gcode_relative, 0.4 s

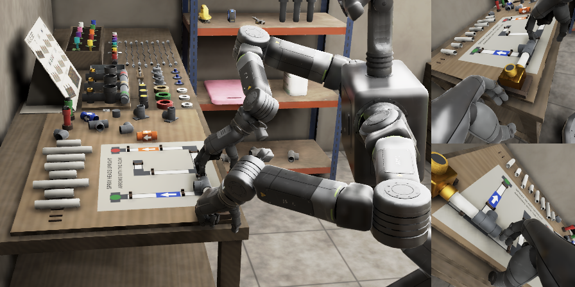R 430 37 895, 4 -14 -99, 97 22 0, 58, tips 15 10 125, 23 84 126, 6 83 125, -10 40 66, -21 39 60. L 397 287 887, -18 -29 -94, -85 52 0, 42, tips 15 -18 124, 23 -75 125, 6 -75 125, -10 -40 66, -21 -39 60. Base. Camera 347 1459 1571, 6 -92 -38, -100 -7 2

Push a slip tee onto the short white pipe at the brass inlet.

T1 G91 G1 X-3.9 Y16.7 Z-1.4 A-0.3 B0.5 C0.0 S57.8
T2 G91 G1 X2.1 Y-15.8 Z1.2 A-0.3 B0.1 C-0.2 S42.4
